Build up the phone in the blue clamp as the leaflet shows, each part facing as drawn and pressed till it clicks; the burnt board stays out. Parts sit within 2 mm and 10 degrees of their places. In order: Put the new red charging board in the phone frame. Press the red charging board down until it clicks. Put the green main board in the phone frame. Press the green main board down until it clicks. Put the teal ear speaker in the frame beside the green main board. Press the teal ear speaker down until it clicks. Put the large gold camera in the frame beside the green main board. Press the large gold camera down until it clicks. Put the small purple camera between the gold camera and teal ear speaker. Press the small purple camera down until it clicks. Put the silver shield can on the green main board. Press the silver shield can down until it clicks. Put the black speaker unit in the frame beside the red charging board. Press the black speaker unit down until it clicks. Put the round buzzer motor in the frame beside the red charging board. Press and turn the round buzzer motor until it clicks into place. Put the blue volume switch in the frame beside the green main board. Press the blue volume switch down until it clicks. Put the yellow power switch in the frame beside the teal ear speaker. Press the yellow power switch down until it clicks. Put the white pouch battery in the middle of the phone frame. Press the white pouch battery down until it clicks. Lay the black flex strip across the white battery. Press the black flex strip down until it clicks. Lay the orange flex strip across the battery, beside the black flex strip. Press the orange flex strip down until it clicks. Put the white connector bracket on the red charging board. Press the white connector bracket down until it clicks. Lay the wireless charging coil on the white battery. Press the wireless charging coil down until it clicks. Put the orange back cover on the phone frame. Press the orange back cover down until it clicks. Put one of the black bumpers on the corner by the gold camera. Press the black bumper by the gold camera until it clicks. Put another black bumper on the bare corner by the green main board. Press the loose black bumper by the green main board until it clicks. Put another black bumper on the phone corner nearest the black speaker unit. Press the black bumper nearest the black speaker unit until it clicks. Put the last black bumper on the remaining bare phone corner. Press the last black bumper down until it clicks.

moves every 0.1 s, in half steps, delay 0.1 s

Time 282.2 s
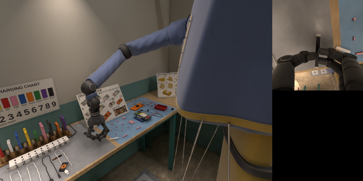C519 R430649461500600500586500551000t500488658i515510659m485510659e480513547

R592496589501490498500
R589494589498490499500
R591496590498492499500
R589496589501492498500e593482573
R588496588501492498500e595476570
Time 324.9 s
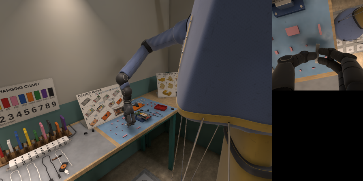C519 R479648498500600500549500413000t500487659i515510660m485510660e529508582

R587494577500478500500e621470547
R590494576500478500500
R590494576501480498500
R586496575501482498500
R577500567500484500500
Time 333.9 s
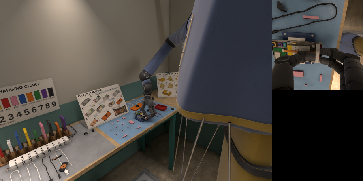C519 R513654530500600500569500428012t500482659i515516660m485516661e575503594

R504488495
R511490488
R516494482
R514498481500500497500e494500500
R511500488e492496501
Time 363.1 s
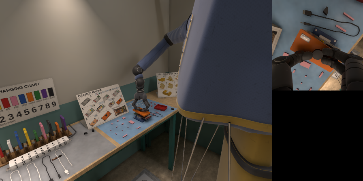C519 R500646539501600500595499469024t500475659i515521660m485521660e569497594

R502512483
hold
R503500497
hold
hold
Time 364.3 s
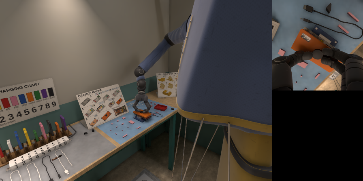C519 R501649541497600499597503474023t500475659i515521659m485521660e575498594

R503504503498498506500
hold
hold
hold
hold
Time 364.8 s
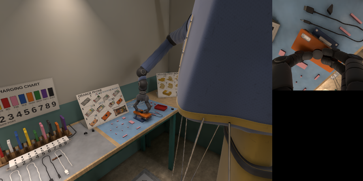C519 R501650542494600498597505475023t500475659i515521659m485521660e578498594

R501500498i500495498
R501504498
R503506497
R503506497
R503504497
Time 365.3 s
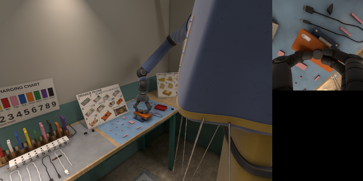C519 R502651542494600498597505475023t500475659i515521659m485521660e577499594

R500502497
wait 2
R501498498
hold
Rt500505498i500496499m500495497
Rt500502499i500499499m500498499
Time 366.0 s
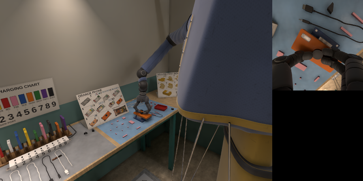C519 R501652542494600498597505475023t500475659i515521659m485521660e577499594

Rt500499500i500501500m500501500
Rt500497500i500502500m500502500
Rt500496500i500504500m500504500
Ri500504500m500505500
Rt500499500
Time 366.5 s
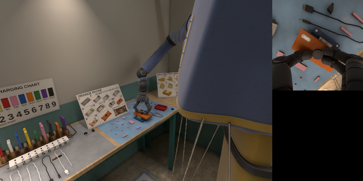C519 R501652542494600498597505475029t500472659i515524660m485524660e577499594

Ri500502500
R503496497
R503490497
R507484495
R521486492503500497500
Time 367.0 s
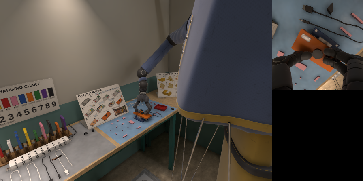C519 R502651542494600498597505475032t500472659i515526660m485527660e578498594

R535494488504500493500
R532498488504500490500
R521502492502500491500
R510510495e481504497
R503518497e483504498
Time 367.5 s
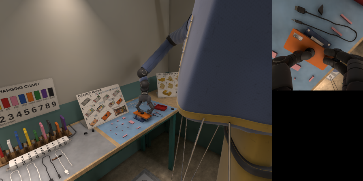C519 R508651540500600500597500475032t500472658i515526660m485527661e576499594

R501520498
R504524498
R505522497500500497500t500498504
R507516495t500497506
R508506497
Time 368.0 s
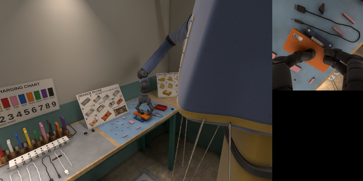C519 R507653540498600501597502474030t500474654i515526660m485527661e576499594

R508496497t500496508
R505486497t500496507
R503478497t500497506
R501482498
Rt500501499
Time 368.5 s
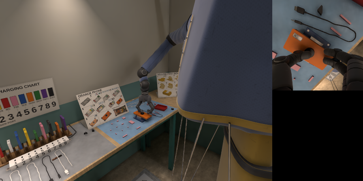C519 R508650540500600500597500475034t500470662i515526660m485527661e577498594

Rt500502497
R500496497t500502496
R498494496t500506498i500496501m500495500
R488488492t500505499i500495500
R471482485i500495500m500494500
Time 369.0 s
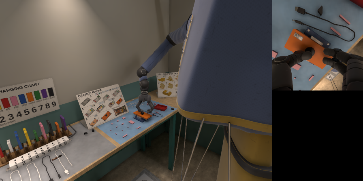C519 R507649540500600500597500475026t500476659i515524660m485524661e576498594

R444484472500502500500t500499500i500499500m500499500
R420490461500504500500t500500499i500499499m500498499e410506490
R401494453501506498500t500501500i500499500m500499500
R386492448501508498500t500501499i500498499m500498499
R383494445500508500500t500504498i500496499m500496498
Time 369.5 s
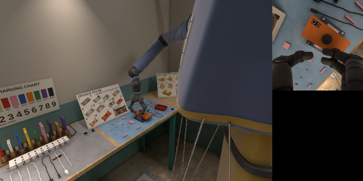C519 R486647531501600500596499471022t500477658i515521660m485520660e552500591

R383494445500510500500t500501500i500499500m500499500e382512465
R383492445502510501500t500503500i500499500m500498500e384512459
R380492445502510501500t500500501i500501501m500502501e389512456
R383494445500510500500e393512452
R380494446500510500500e394508447
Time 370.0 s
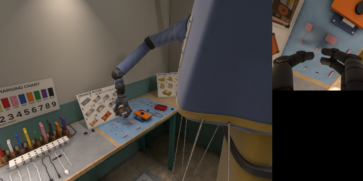C519 R454646517501600500593499462018t500479658i515520660m485519660e521503580

R380494445502510501500
R383494445502510501500
R383492445500510503500
R382492447500510503500
R380492445502510501500e411512425
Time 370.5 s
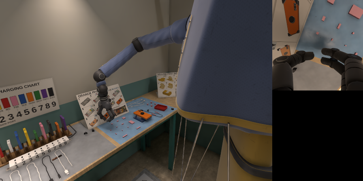C519 R423645503501600500589499454019t500479658i515520660m485520660e496506563

R382494444502510501500e408508417
R380496445502510501500
R388504449500508503500
R411522456500506503500
R440542471502506501500
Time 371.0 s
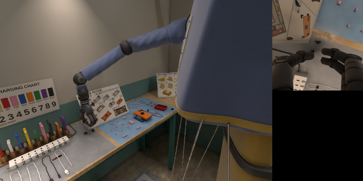C519 R394647490502600499585498447019t500479658i515520660m485520660e475510542

R471548485
R493538496
R503520500
hold
hold
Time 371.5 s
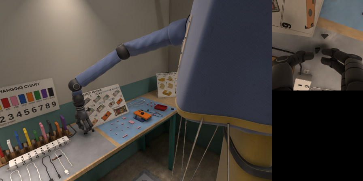C519 R390655488501600500584499446019t500479658i515520660m485520660e472515536

hold
R501498498
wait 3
R501500498
R501504498502498501500
R503508500500496500500
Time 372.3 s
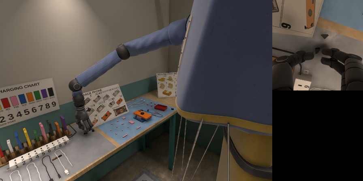C519 R390655489501600500584499446019t500479658i515520660m485520660e472516536

R501508498500496500500
R501508498
R503508497
R503508497
R501508498
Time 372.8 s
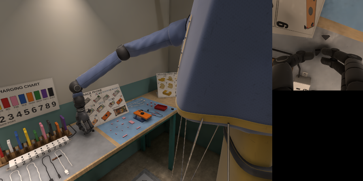C519 R390658489501600500585499447019t500479658i515520660m485520660e472518535

R501508498
R501508498
hold
hold
hold
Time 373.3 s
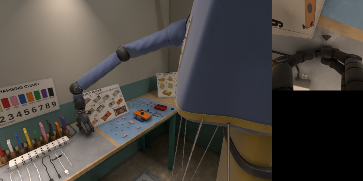C519 R390661489501600500585499447019t500479658i515520660m485520660e472519534

Rt500505500i500495500m500495500
hold
Ri500495500m500495500
Rt500503500i500496500m500495500
Rt500503500
Rt500500499m500499500
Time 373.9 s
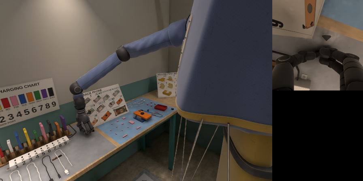C519 R390661489501600500585499447007t500484658i515514660m485514660e472519534

Rt500500501m500499500
Rt500500499
Rt500502499i500498499m500498499
Rt500501500i500499500m500499500
Rt500502500
Rt500500501i500501500m500501500
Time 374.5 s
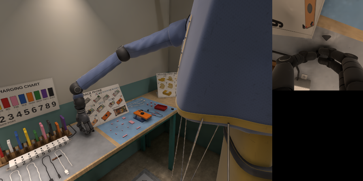C519 R390661489501600500585499447003t500486658i515512660m485512660e472519534

Rm500501500
hold
hold
Rt500493500i500507500m500507500
Rt500492500i500508500m500508500
hold
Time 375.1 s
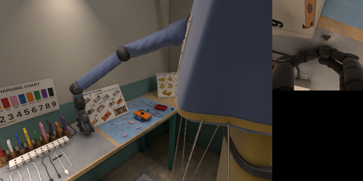C519 R390661489501600500585499447014t500481658i515517660m485517660e472519534

hold
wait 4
R503494497
R503486497
R501478498
R500474497
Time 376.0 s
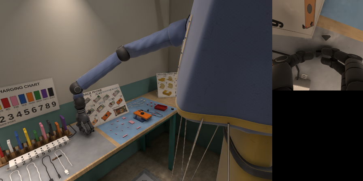C519 R390659489501600500585499447020t500478658i515520660m485520660e472518535

R500478497
R500486497
hold
hold
R503498497
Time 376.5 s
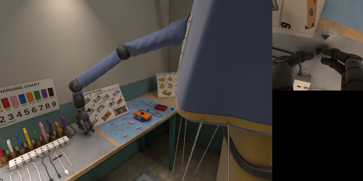C519 R390656489501600500585499447020t500478658i515520660m485520660e472516536

hold
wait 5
R503498497500504500500
R502504494500508500500
R502508494500512500500
R502508494500514500500
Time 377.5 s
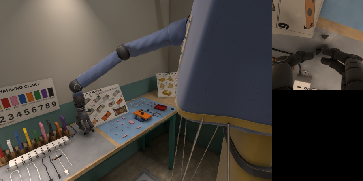C519 R390657488501600500583499444020t500478658i515520660m485520660e472518535

R502506494
R501508496502504501500
R503510497e495506490
R503508497
R501502498
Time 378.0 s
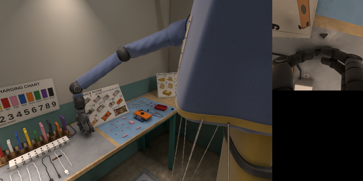C519 R390660488501600500580500439020t500478658i515520660m485520660e472519534

hold
hold
hold
Rt500505500i500496500m500496500
Rt500506500m500495500
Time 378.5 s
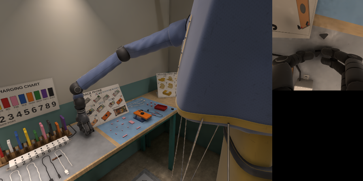C519 R390661488501600500580500439018t500479658i515520660m485520660e472519534

Ri500495500
Rt500504500i500495500m500495500
Rt500498500i500501500m500499500
Rt500500499i500499499
hold
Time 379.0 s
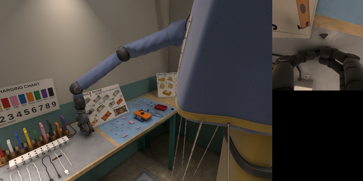C519 R390660488501600500580500439010t500483658i515516660m485515660e472519534

Rt500502499i500497499m500499499
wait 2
R500480497m500499500
R503460497
R512434505
R525424514500502500500
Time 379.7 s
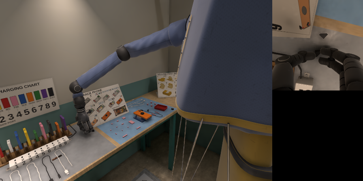C519 R391656488500600500580500439009t500483658i515516660m485513659e473515538

R553434536498506499500
R581456553498506499500
R599478569498508499500e578482587
R604490570498508499500e580486581
R605496571500508497500
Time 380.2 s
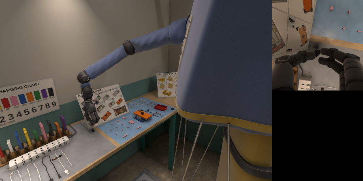C519 R408644501500600500576500435009t500483658i515516660m485513659e490508558

R604494567501508498500
R602494568500508500500
R602494568498508499500
R602496568498510499500e593488558
R602496568500510497500
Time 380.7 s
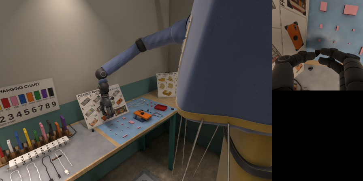C519 R435643519500600500571500430009t500483658i515516660m485513659e515505577

R601494567501508498500
R602494568500508500500
R602494568500508500500
R604496570498508499500
R602496568500508497500e607482533
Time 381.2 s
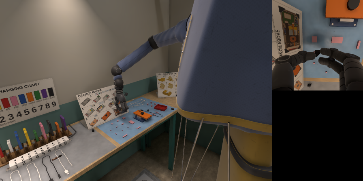C519 R461642538500600500566500425009t500483658i515516660m485513659e544502589

R604494570501508498500e611480528
R601494567500508500500e615480524
R601498564498508499500
R586510557
R568522544501504498500
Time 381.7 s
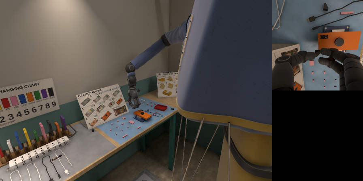C519 R487642556500600499560499420009t500483658i515516660m485513659e572497594

R536530523
R512530508
R501518498
hold
R503496497
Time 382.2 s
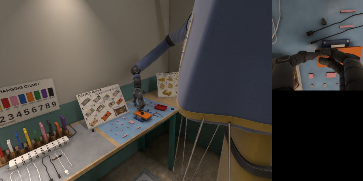C519 R494649561501600500559499419009t500483658i515516660m485513659e575499594

hold
hold
hold
hold
hold
R501498498500498503500
